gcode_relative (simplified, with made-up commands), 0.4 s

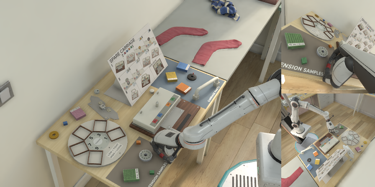R 645 176 -4, 2 -1 -100, 80 -60 2, 5, tips 25 48 153, 26 85 155, 9 61 97, -14 57 87, -30 57 78. Base. Camera 577 1190 1391, 12 -71 -70, -98 -18 1

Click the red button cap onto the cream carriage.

G91 G1 X0.4 Y-0.9 Z7.5 A0.0 B-0.5 C-0.5 S0.0
M100 (thumb) -0.7 1.8 -0.1
M100 (index) 0.0 -2.2 0.1
M100 (middle) 0.1 0.4 -4.6
M100 (ring) -0.8 1.7 -5.0
M100 (little) -1.3 1.8 -4.5
